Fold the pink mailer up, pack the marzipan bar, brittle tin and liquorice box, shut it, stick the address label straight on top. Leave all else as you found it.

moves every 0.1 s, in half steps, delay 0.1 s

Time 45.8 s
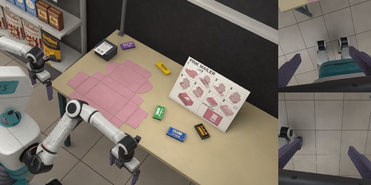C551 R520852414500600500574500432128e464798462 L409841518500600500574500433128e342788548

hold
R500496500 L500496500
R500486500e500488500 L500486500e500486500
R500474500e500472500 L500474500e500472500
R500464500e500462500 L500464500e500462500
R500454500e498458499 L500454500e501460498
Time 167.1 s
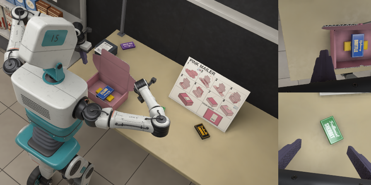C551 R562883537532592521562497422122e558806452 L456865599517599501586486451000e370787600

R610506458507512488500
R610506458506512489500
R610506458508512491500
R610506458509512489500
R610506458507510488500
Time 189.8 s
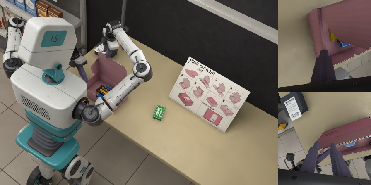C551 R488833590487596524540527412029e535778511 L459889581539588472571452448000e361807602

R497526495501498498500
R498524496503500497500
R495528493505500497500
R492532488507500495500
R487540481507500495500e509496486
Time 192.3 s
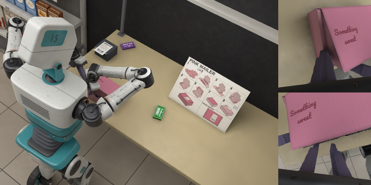C551 R466886559486596523540526412030e539793514 L459889581539588472571452448000e361807602

R503516503
R505510504
hold
hold
R506502508498500499500
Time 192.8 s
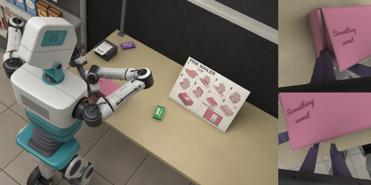C551 R465889559485597521540526412030e539795515 L459889581539587472571452448000e361807602

hold
hold
R495498491
R483490476501502498470
R484462479501500498500
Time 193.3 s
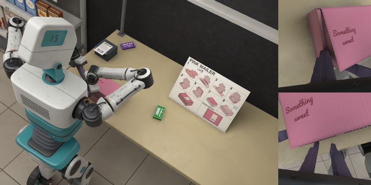C551 R464888557485597521540525412030e538795515 L459889581539588472571452448000e361807602

R495438488501494498500
R521442507502474494500
R545458524505456491500e522474461
R557472534506446489500e525484461
R556486533507446488500e524502468
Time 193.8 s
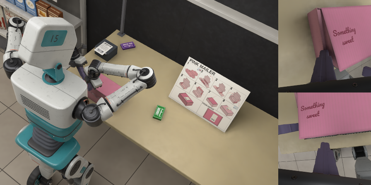C551 R468875557486597521560526425000e540788510 L459889581539587472570452448000e361807602

R542518524506460492500e520520482
R524546515504476495500e511530499
R512556507e502530510
R506556505500498497500e500526513
R502548504e496520515
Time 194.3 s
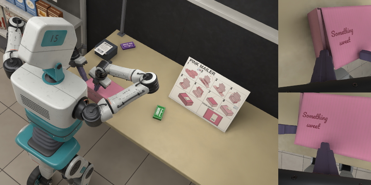C551 R476883561485597521579524444000e545793506 L459889581539587472570452448000e361807602

R500536503
R502520501
hold
hold
R503478503 L497496503
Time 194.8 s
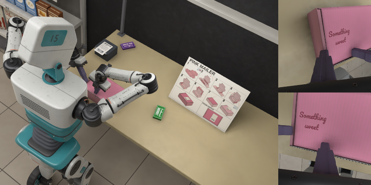C551 R476889561486597521579524444000e544796508 L459889581539587472570452448000e361807602

R506452502 L498468506500496503530
R522436502499498502500 L503442528494486495500
R545436498496498505500 L503438557488476490500
R581458502492500506500 L504460589480462481500e450508485
R608482504489500507500 L505484613472450477500
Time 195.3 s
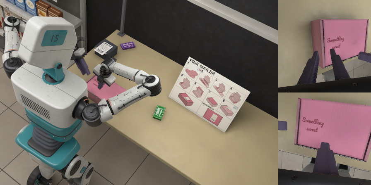C551 R484875561483597519579525444000e547791501 L459878590547584472574445461030e356805601

R614492503488500508500 L504496625469446475500
R607494499488500508500 L502496626470446473500
R587498499491500505500e510510475 L501500628472446474500
R564498501493500502500e506502484 L500506627472448474500
R534498502e501500496 L501514622473448476500
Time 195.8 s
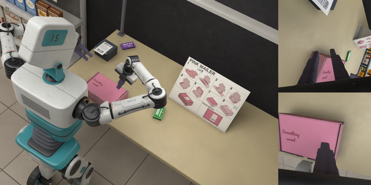C551 R511873562476597510577525442000e554796487 L460876624577562482564425517030e347815598

R512500502 L500522617475452477500
L499522595480460481500
R500502500500500500500 L498520571485470487500
L501512540492482494500
hold
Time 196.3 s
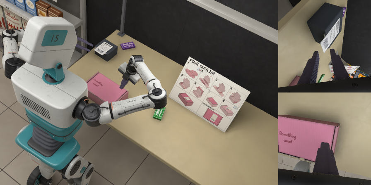C551 R514873562476597509578524442000e555796486 L460881650589546502539424551030e350826597

hold
hold
L520510498500500500500
L537520496
L542524496
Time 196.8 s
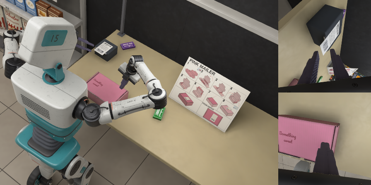C551 R514873562476597509577524442000e555796486 L463883650589546503538423552030e352828597

L536520501
L533518501
L530514501e529504506
L520502501
R500500500 L509486502
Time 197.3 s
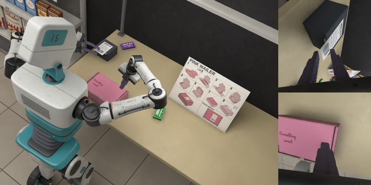C551 R514873562476597509577524442000e555796486 L472888650589546502538423552030e361831599

L502482501
L500482503
L500490503
hold
L499500502
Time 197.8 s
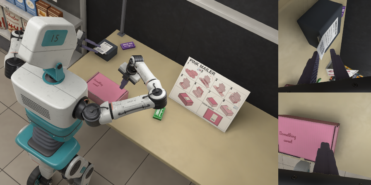C551 R514873562476597509577524442000e555796486 L473884650589546503538424552030e361829600

L499500502500500500470
hold
hold
hold
hold
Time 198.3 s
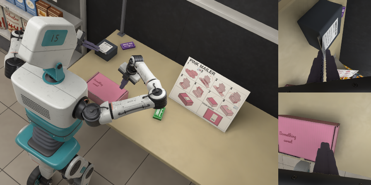C551 R514873562476597509577524442000e555796486 L472884651589546503538424552007e361829600

L500502497
hold
hold
hold
hold
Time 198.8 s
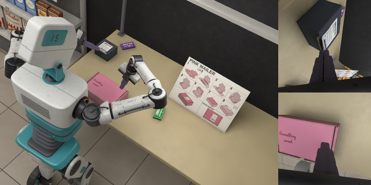C551 R514873562476597509577524442000e555796486 L472884651589546503538423552000e361829600

R498500499 L500484497
R497500497 L500462497
R497500497500498500500 L500444497
L498436499
R500500500 L506430484
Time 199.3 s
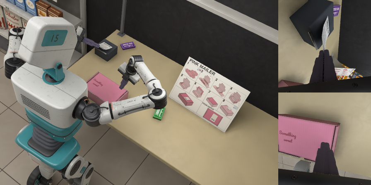C551 R513873561476597508578524442000e555796486 L472875650589546503538423552000e359825600

L509426464
L516438427e464446494
L523456397e465444492
Re500500500 L528468381e475442493
L528474378e489434494
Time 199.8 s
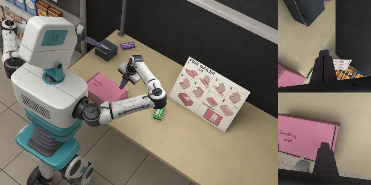C551 R513873561476597508578524442000e555796486 L476859632589546503538423552000e351811599

L529482376e513418497
L529488376
L527498382
L523506390e577410491
L522514394e582442492
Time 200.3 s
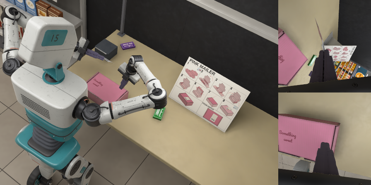C551 R513873561476597508578524442000e555796486 L483856602589545503538423552000e359786598

L523522397e579472498
L523524397e577502504
L521524398e569522510
L519520414e554534513
L514516436e540538512
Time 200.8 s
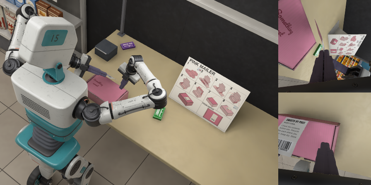C551 R513873561476597508578524442000e555796486 L490862571589546503538424552000e380780598

L508508465e519526508
Le503510503
hold
hold
L496516505498502499500e483530512
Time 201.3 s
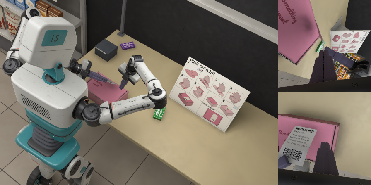C551 R513873561476597508578524442000e555796486 L491863565589546503538424552000e385785599

L495532509500502497500e478558518
L492530504500502497500e484550513
L491522492e491534508
L490522484e495536506
R499502502 L488524483e492544506
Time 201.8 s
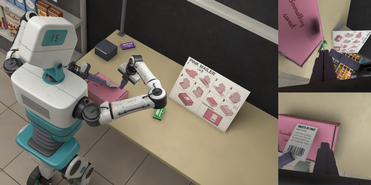C551 R513873561476597508578524442000e555796486 L489870565589545501538423552000e382795602

R484506513 L486528483e492544506
R468514523 L488530483e495550503
R453520532 L491530485e490554502
R444526540 L490530490
R444526540 L492528494
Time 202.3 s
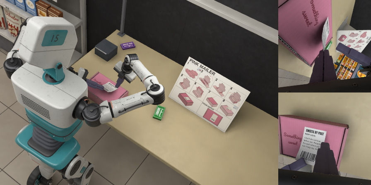C551 R506877567476597508578524442000e552796493 L486878560589545501538423552000e379808604

R452526533 L497526495
R464526525 L498522496
R474524520 L500516497
R485516511
hold
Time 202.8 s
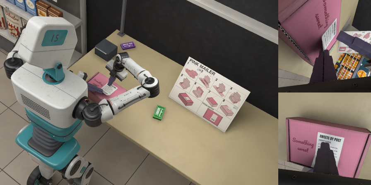C551 R495883574476597508578524442000e547800505 L485883559589545501537423552000e379814604

hold
hold
R500512500
R500526500e498506506
R501530498
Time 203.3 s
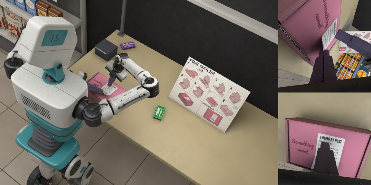C551 R495886575476597508578524442000e547800506 L485883559589545501537423552000e379814604

R503522500 L500502500500500500514
R503514500
L500500500
hold
hold
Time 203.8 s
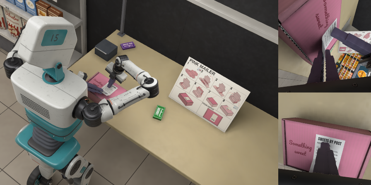C551 R495888575476597509578525442000e546802506 L485883559589545502537423552014e380814604

hold
hold
L502498501
L502496501
hold
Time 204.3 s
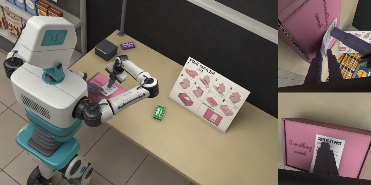C551 R495888575476597509578525442000e546802506 L485883559589545502537423552014e379814604

L497498500
L484490500
R503508500 L467484502500500500536
R501494498 L458478507e434494498
R500480497 L452476515e415494493
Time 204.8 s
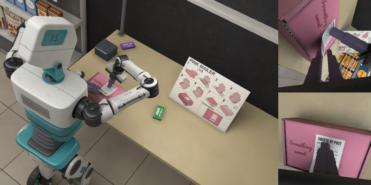C551 R495888575476597509578525442000e546802506 L482881559589545502537423552014e375812604

R489472485496500502500 L444470527e401480486
R479476472491500505500 L438468537e394468472
R475492467488500508500 L445472538
R477506468488500508500 L456478531
R487516479 L476488519
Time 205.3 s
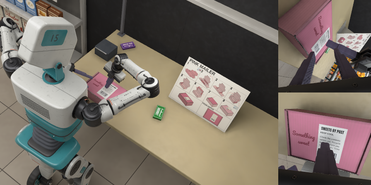C551 R491884569472596502577524441000e547800505 L465872568590544502537423552050e349807599

R495522493 L492496506
R500524500
R500522500
R501514498
hold
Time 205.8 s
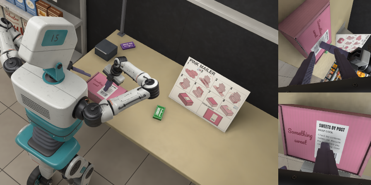C551 R490888567471596501577524440000e547803505 L463871569589545501537423552050e343805596

hold
R501508498
R500494500
R498478496499500502500
R489472485496500505500
R480478471491500508500e501488496
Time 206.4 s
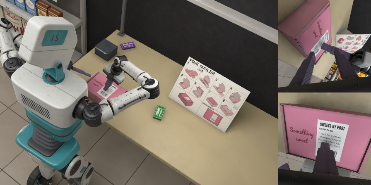C551 R489885566470595500576524440000e547802505 L464871569589545501537423552050e343805596

R475494467488500508500
R477506468489500507500 L500500500
R485516480493500505500
R495522493
R500524500
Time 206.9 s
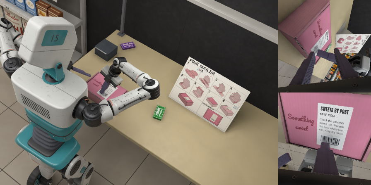C551 R484885559465593493575523438000e548802504 L463871569589545502537423552050e343805596

R502522501
R502512501
hold
hold
R502506501
R502488501
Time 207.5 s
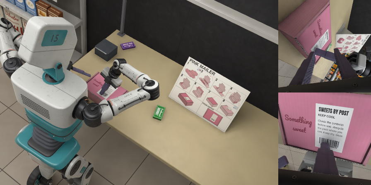C551 R484888559464593492575524438000e548804504 L463871569590545502537423552050e343805596

R503464500501500498540
R513442497503500497540
R526432493504500495540
R549430491509500495540e518456450
R564428488512500492540e521458437
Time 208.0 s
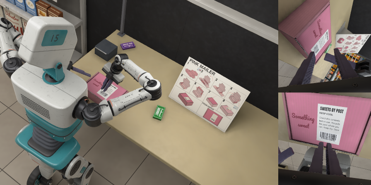C551 R488876559467594495575523439019e549799501 L463871569590545501537423552050e343805596

R572428484515500489531
R571430486515498489500
R561442488512500492500
R546456491508500494500
R525476498
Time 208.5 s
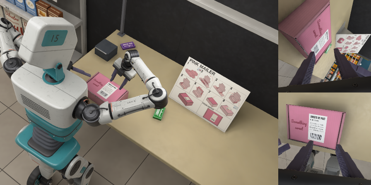C551 R505859555475596507577525442060e554791482 L463871569590545501537423552050e343805596

R507492501
hold
hold
hold
hold
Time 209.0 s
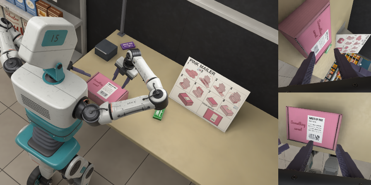C551 R508856555476597508578524442060e555790480 L463871569589545502537423552050e343805596

hold
hold
hold
hold
hold
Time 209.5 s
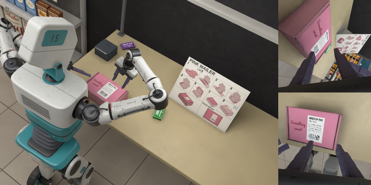C551 R508856555476597508578524442060e555790480 L463871569589545502537423552050e343805596

done
